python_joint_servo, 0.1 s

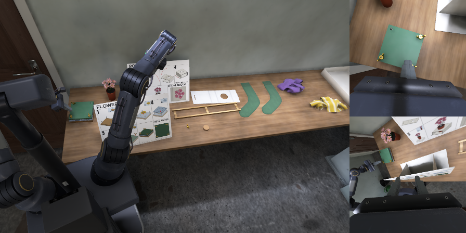R joints 20 14 -31 62 17 103 -20, 374 -489 402, 16 41 -90, -42 -80 -43, 40. L joints -4 63 22 71 -17 49 -72, 561 -50 101, -4 -44 -90, -99 13 -2, 0. Torso joints 569. Base. Camera -431 -160 1172, 50 -34 -79, -46 -88 9
right.servo_j([0.349, 0.240, -0.534, 1.078, 0.297, 1.798, -0.342])
right.gripper.move(0.040)
left.servo_j([-0.067, 1.108, 0.377, 1.242, -0.299, 0.852, -1.253])
left.gripper.move(0.000)
torso.move(0.569)
base.move(0.000, 0.000, 0.000)

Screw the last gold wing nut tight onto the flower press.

right.servo_j([0.449, 0.248, -0.571, 1.045, 0.268, 1.825, -0.472])
left.servo_j([-0.052, 1.112, 0.371, 1.234, -0.230, 0.846, -1.138])
